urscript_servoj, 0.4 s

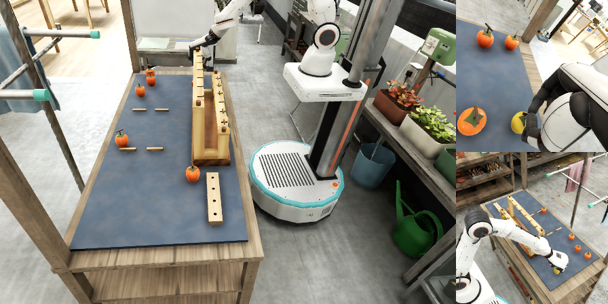R joints 13 23 117 -76 19 88, 630 -178 886, 0 1 -100, 75 -66 0, 0, tips 24 55 155, 26 75 157, 9 62 94, -14 58 83, -30 58 75. Torso joints 541. Base. Camera 715 1221 1484, -15 -75 -64, -99 15 6
servoj([0.2349, 0.4062, 2.0484, -1.3231, 0.3385, 1.5444])
rq_move(255)
set_thumb([0.024, 0.055, 0.155])
set_index([0.026, 0.075, 0.157])
set_middle([0.009, 0.062, 0.094])
set_ring([-0.014, 0.058, 0.083])
set_little([-0.030, 0.058, 0.075])
set_torso([0.541])
set_base([0.000, 0.000, 0.0000])

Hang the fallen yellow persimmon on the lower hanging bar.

servoj([0.2355, 0.3589, 2.0439, -1.1773, 0.3623, 1.3782])
set_thumb([0.025, 0.061, 0.152])
set_index([0.027, 0.070, 0.154])
set_middle([0.009, 0.063, 0.090])
set_ring([-0.014, 0.059, 0.080])
set_little([-0.030, 0.059, 0.072])
set_base([0.000, 0.000, 0.0001])
